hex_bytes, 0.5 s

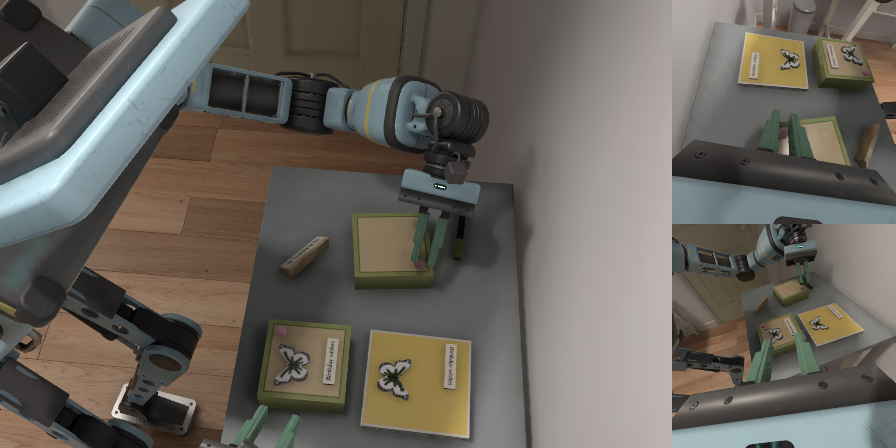R -66 861 337, 31 42 85, 95 -7 -31, 30. L 136 950 630, -21 67 -71, -96 0 29, 13. Base. Camera 1027, 0 81 59, 100 0 0

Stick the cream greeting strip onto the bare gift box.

800800800800800800B9BA185B7B5590583071BC12800800800
